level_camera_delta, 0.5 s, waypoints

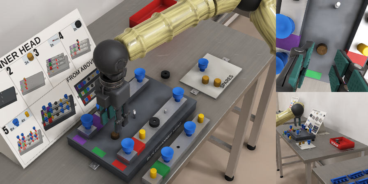R -68 906 810, 0 100 0, 80 0 -60, 38. Base. Camera 1871, 0 70 71, 100 0 0

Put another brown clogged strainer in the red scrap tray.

R499555501 B500500500
